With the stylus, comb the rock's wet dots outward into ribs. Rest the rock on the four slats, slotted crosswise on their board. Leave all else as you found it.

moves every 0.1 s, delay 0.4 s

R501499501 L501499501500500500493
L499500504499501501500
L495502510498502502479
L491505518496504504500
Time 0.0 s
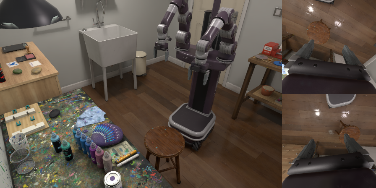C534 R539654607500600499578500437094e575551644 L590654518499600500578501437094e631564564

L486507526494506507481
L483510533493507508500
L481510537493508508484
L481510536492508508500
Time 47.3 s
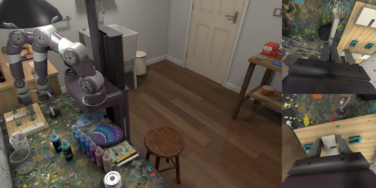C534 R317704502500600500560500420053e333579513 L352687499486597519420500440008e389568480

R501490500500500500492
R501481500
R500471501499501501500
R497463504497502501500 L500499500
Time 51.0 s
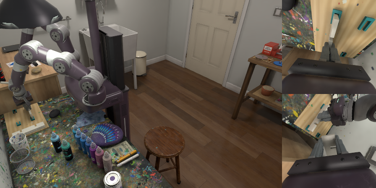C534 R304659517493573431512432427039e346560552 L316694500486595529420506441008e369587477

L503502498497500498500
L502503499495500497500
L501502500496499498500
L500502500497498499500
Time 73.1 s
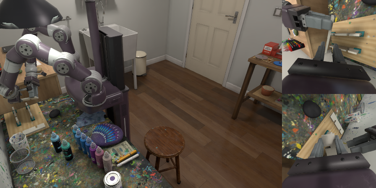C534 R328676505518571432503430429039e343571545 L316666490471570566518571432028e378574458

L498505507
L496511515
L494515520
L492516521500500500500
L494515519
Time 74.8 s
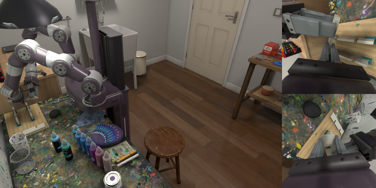C534 R328676505518571432504430429039e343571545 L312676502471570566518571432008e371581465

R501498501
R500493505
R498487511500499501500
R498481518502498503497
R500477523506497505500
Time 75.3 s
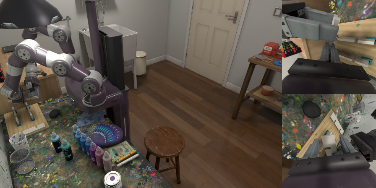C534 R328676505518571432503430428067e343571545 L312676502471570566519571433008e371581465

R503479521510494507500
R506483517512492508495e524477497 Le500501500
R507486515513491509500e525478495 L499499499497498499500
R507486515513491509500e525479495 L497500499492497498500e502497503
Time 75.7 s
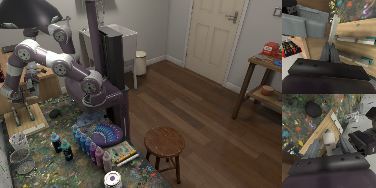C534 R327673508518571432504430428066e346568548 L312676502471570566519571433008e371581465

R506485515514491509500e525481495 L496502500488495496500e504497506
R507486516514491508496e527484495 L495502501485493495500
R508487515514490507500 L494501500483492495500
R509489515514490506500 L494501499482491495500
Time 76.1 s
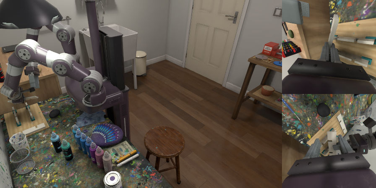C534 R329664517514583446520444419059e358558547 L311676502471571564520570432008e371581465

R509492515514490506500 L494501499483491496500
R509494515514490506500 L493500499483492496500
R509497514515490506500 L494500499483492496500
R510499514514490505500 L494500499483491497500
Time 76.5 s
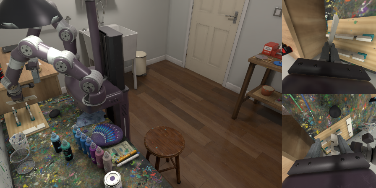C534 R331658524509593465537464414055e370551546 L309677502472584546531553422008e373579472

R509499511512491504500 L494500499483491498500
R507499508509494502500 L494500498482491498500
R504499504505497501500 L494503498483491498500
L495507498485492498500
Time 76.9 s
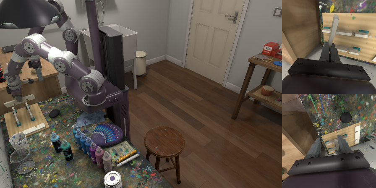C534 R335656531503599486551486415055e380549545 L306678502475594521545531416008e373579480

L498512499490495499500
L500516499
L502512499499500500500
hold
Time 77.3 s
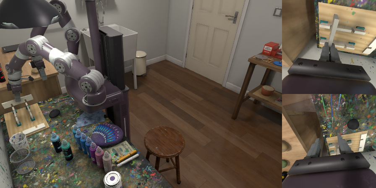C534 R337656534500600499559499419055e383548546 L303678501478597494557508418008e371585488

R501499500
hold
hold
L501502501500499500500
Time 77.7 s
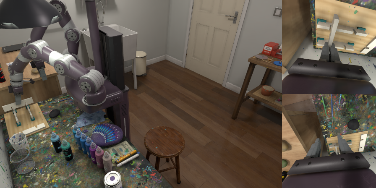C534 R337656534500600499559499420055e384548546 L302684501479597485560500420008e369591491

L502505502
L502506502
L502506501
L501509500
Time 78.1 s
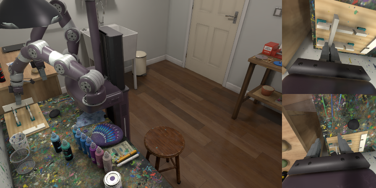C534 R337656534500600499559499420055e383548546 L302684501479597485560500420008e369591491

L501512499
L501511499
L502508500
L502506500
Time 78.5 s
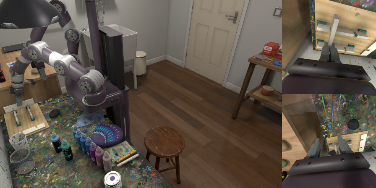C534 R337656534500600499559499420055e383548546 L302687502480597484561500421008e368593492

L501506500
hold
hold
hold
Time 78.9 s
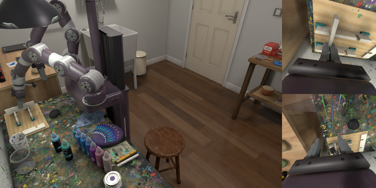C534 R337656534500600499559499420055e383548546 L302692502480597484561500421008e367596492

hold
hold
hold
L502498499
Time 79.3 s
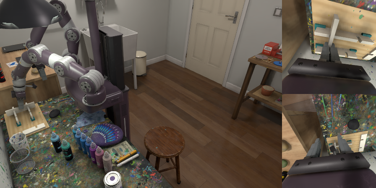C534 R337656534500600499559499420055e383548546 L302694502480597484561500421008e367597493

hold
hold
hold
L501504500
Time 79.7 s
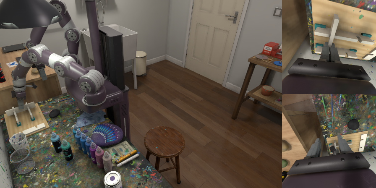C534 R337656534500600499559499420055e383548546 L302694502480597484561500421008e367597493

L501509500
L501510500
L501509500501500500517
hold
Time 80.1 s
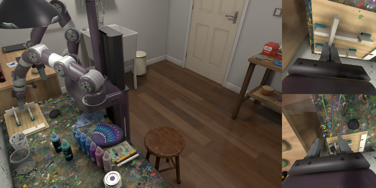C534 R337656534500600499559499420055e383548546 L302693502479597485561500421008e367596492

hold
L501499500
L502498500
L503490501
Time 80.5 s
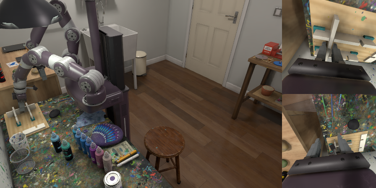C534 R337656534500600499559499420055e383548546 L303698502480597485561500421025e366599493

L505480501
L509471497502501500500
R501500498 L514467489505502501500
R500500491 L517473473510504502500
R498501483 L519482460513505502503
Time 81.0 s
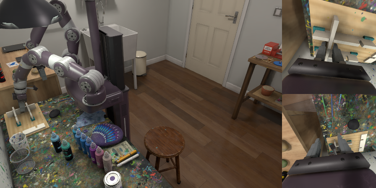C534 R337656534500600499559499420055e383548546 L303697502480597485561501421025e366598493

R495503471 L520487453515506502500
R494506462 L520488452515506502500
R498513457 L520488452515505502500
R503519456 L520487452515505503500
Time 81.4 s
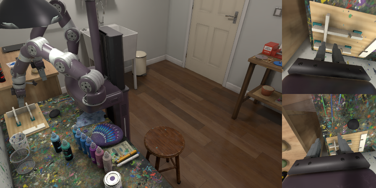C534 R337656534500600499559499420055e383548546 L307686499478597491559506419025e371584486

R508523458 L520487452515506504500
R511525459 L520487453515506504500
R513526460 L519487455514506504500
R513527460 L518488458513505503500
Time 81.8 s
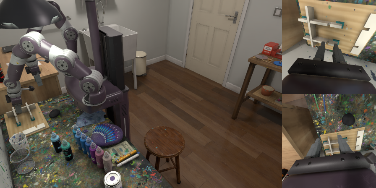C534 R335660518500600500559500420055e374550540 L316680477474595516551528418028e377573468

R512527460 L515491466511504502500
R512527460 L511494477508503502500
R512527460 L506496488
R512527461
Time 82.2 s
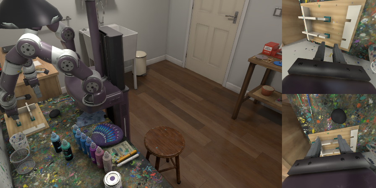C534 R338669503500600500559500420055e366555527 L323675460470589536542546422028e383571449

R511526463
R510524466
R508518473
R506512482
